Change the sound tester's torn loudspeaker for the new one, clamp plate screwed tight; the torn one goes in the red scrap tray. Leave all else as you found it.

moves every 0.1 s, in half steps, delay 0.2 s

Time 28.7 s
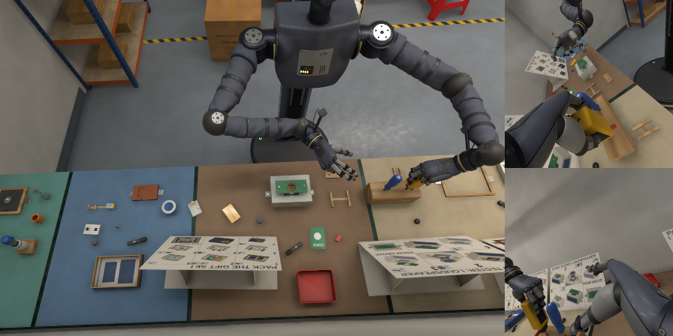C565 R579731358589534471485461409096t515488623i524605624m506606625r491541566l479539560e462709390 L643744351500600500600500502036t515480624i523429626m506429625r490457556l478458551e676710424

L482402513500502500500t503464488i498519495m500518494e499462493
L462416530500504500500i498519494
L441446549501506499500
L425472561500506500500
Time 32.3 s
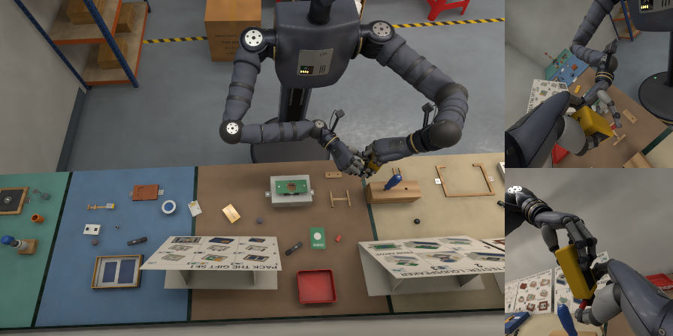C565 R593730356589533469485458410056t515509625i524582625m506578625r490540567l479539560e475721389 L594715356500600500599500485036t515480624i524429626m507429626r490457556l478458551e660701404

Rt501522495i499488498m500491497
Rt500501500i500498500m500499500r500500501l500500501
Rt499491501i500503500m500504501r500500502
Rt499490501i500505500m500506501
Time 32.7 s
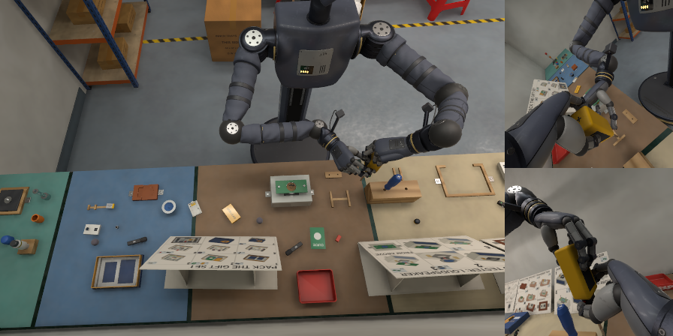C565 R593730356589533469484459410040t516521624i524579625m506573624r490540563l479539557e475721389 L594715356500600500599500485036t516480624i524429626m507429626r490457556l478458551e660701404

Rt499490500i500506500m500506500
Rt500492500i500506500m500506500
Rt500497500i500503500m500508500
Rt500499500r500500501
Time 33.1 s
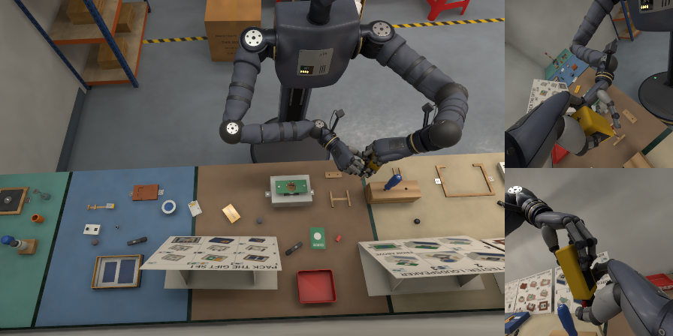C565 R593730356589533469485458410055t515511625i523583626m506578625r490540565l478539559e475721389 L594715356500600500599500485036t515480624i524429626m507429626r490457556l478458551e660701404

R496500501t500497500i500502500m500507501l500500501
R481500503t500491500i500509500m500510500e480514510
R463500507i500508500e462524521
R449500509
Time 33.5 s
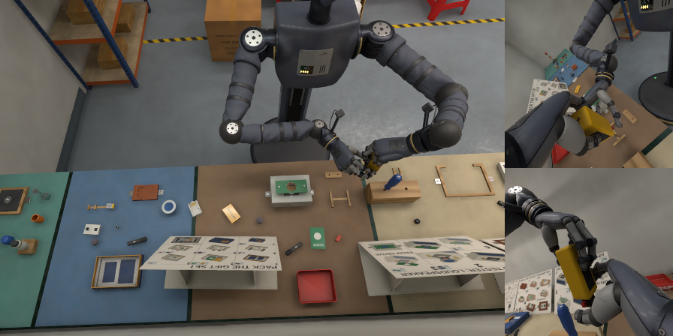C565 R593730356589533469485458410064t515507625i524587626m506586625r491540566l478539559e475721389 L594715356500600500599500485036t515480624i524429626m507429626r490457556l478458551e660701404

R444500510 Lt504465488m499518492
R451500509
R463500507
R481500503
